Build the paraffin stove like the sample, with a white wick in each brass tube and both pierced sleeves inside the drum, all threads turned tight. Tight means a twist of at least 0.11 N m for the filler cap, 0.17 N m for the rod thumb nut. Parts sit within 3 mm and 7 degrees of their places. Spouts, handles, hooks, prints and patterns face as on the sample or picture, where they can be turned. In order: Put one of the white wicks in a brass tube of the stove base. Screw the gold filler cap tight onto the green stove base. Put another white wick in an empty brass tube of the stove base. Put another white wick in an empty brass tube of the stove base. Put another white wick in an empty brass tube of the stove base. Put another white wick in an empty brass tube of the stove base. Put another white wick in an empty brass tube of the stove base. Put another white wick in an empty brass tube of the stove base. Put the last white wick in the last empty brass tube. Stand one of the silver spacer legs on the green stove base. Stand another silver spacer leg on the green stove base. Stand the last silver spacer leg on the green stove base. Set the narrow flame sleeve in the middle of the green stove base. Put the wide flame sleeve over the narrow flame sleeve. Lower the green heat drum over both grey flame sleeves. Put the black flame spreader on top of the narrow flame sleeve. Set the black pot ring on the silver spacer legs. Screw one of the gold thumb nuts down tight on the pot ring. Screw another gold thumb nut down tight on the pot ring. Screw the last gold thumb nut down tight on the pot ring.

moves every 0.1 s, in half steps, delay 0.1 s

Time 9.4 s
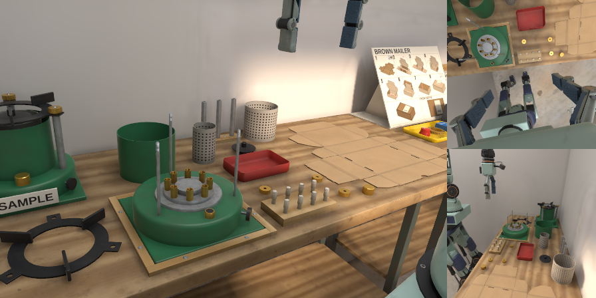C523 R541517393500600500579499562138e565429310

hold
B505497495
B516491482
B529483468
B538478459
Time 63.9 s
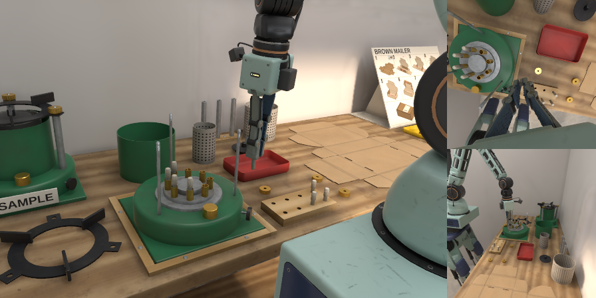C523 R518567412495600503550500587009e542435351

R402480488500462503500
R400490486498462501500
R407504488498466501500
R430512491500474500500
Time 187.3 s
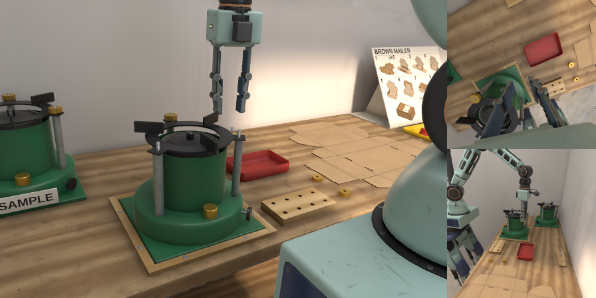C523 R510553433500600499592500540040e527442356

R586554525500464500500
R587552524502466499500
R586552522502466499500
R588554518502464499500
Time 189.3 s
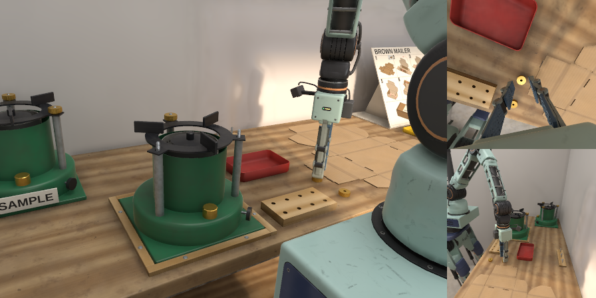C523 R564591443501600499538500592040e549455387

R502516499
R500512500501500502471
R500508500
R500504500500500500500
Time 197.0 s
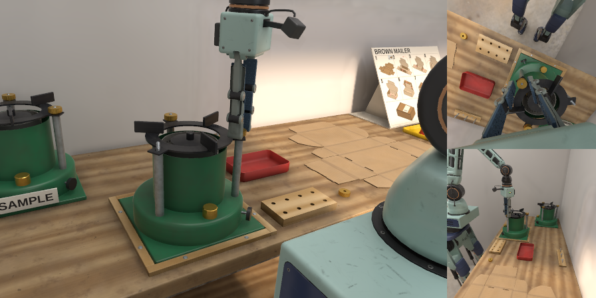C523 R512551399500600500472500404035e551430338

R500498500500390500500
R499498498498390501500
R500498500498390501500
R500500500500390500500
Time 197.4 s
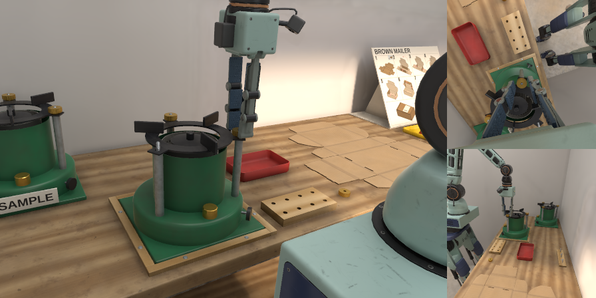C523 R512550399500600500551500414035e551430339

R502498499500390500500
R500498500500392500500
R498500501500392500500
R500502500500392500500
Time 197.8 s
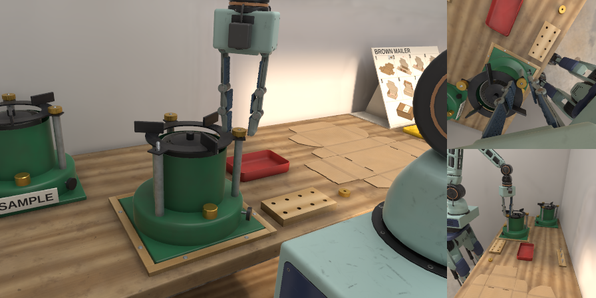C523 R512550399500600500598500480035e552430339

R500500500500390500500
R500500500500390500500
R500500500500392500500
R500500500500390500500
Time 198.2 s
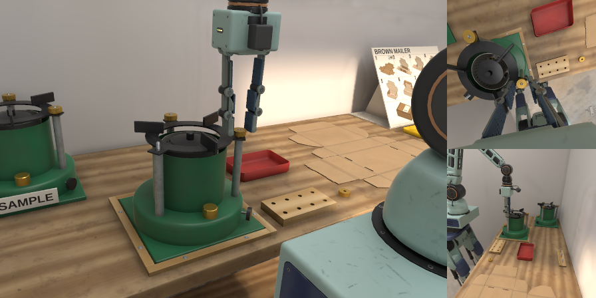C523 R512550399500600500581500558035e552430339

R500500500498390501500
R500500500498390501500
R500500500500390500500
R500500500500392500500
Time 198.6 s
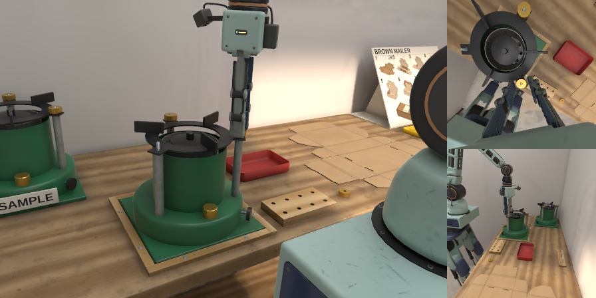C523 R512550399500600500512500599035e552430340

R500500500500390500500
R500500500500390500500
R502500499501390502500
R502500499501390502500
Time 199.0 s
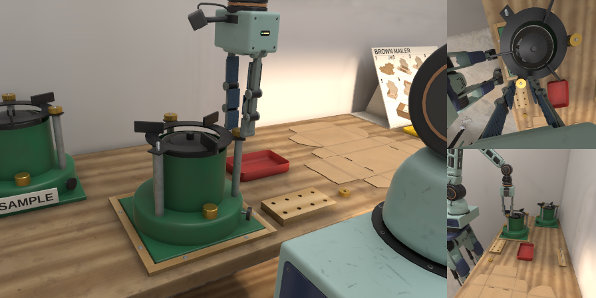C523 R512550399501600500435500576035e553430340

R500500500500390500500
R498500501500390500500
R498502501500394500476
R500500500500414500500
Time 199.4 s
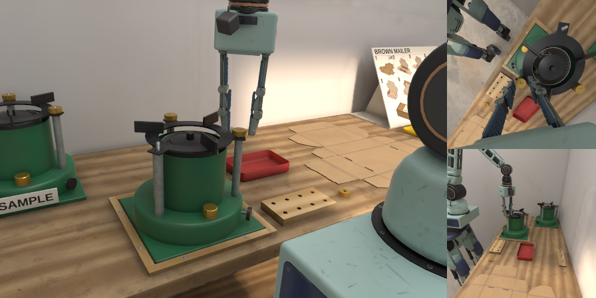C523 R512550399500600500400500504035e554430340

R500500500500436500500
R500500500500466500500
hold
hold
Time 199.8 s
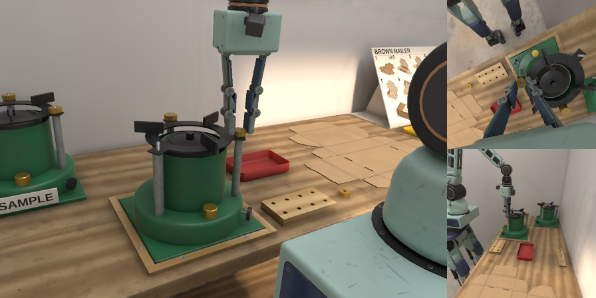C523 R512550399500600500406500465024e554430340

hold
R500500500500500500500
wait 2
R500500500500524500500
R500500500500550500500
R500500500500576500500
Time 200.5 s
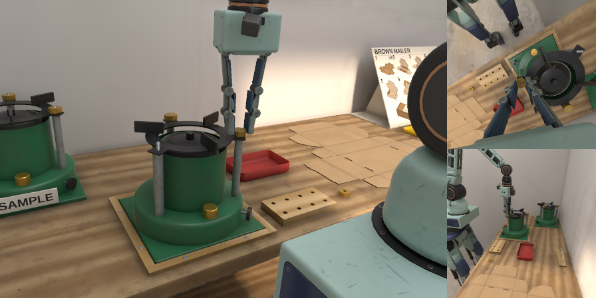C523 R512550399500600500403500477023e554430340

R500500500500598500500
R500500500500608500500
R500500500500610500500
R500500500500608500500
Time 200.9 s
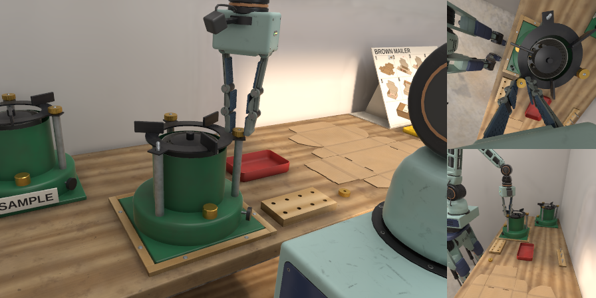C523 R512550399500600500412500548023e553430340

R500500500500610500500
R498500501500610500500
R498500501500610500500
R498500501500610500500
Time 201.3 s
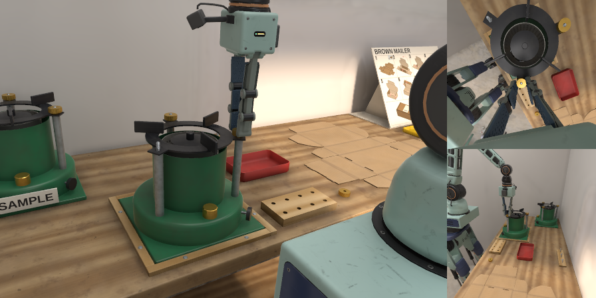C523 R512550399500600500476500597023e553430340

R498500501500610500500
R498500501500610500500
R498500501500610500500
R498500501500610500500
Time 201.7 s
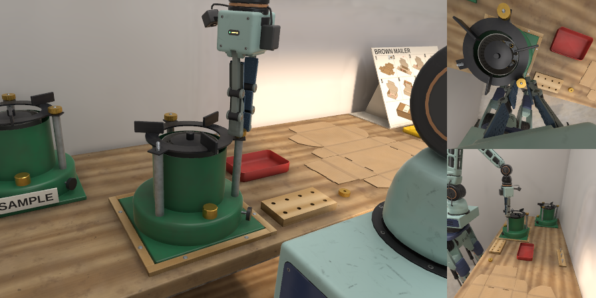C523 R512550399500600500555500584023e553430340

R500500503500610500500
R500500503500608500500
R500500503500610500500
R500500503500610500500
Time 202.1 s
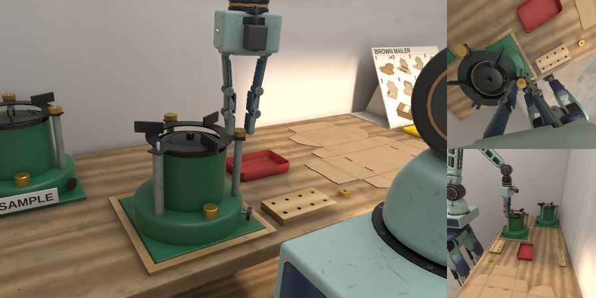C523 R512550399500600500599500516023e552430339

R500500503500610500500
R500500503500610500500
R500500503500608500500
R500500503502608499500
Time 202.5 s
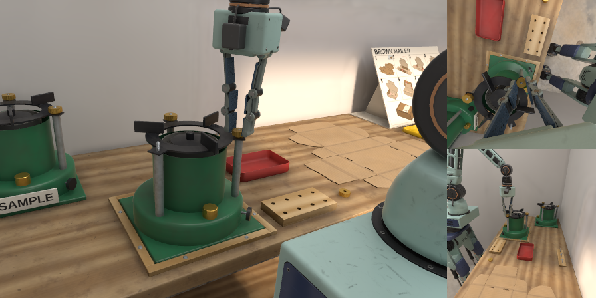C523 R512550399499600499579500439023e552430339

R501500502502612499500
R501500502500610500500
R501500502500610500500
R501500502500610500500
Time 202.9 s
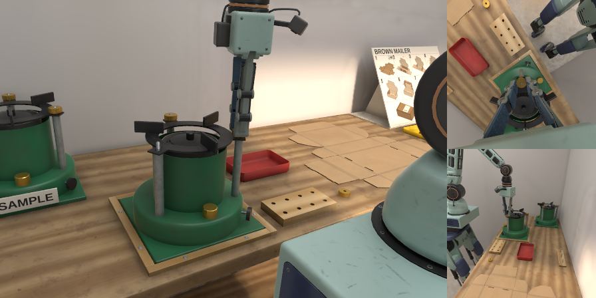C523 R511550399499600500508500400023e551430339

R501500502500608500500e491500495
R501500502500588500500
R501500502499558498511
R501500502499510498500
